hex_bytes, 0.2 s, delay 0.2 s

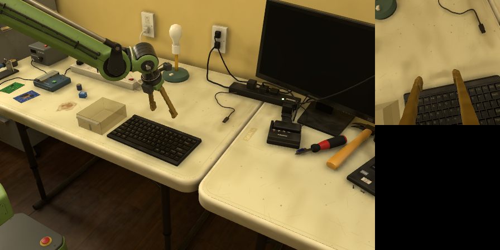R -88 695 1115, 18 94 28, 84 0 -54, 80. Camera 751, 0 56 83, 100 0 0

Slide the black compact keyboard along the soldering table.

7A880A84F8008008002B2
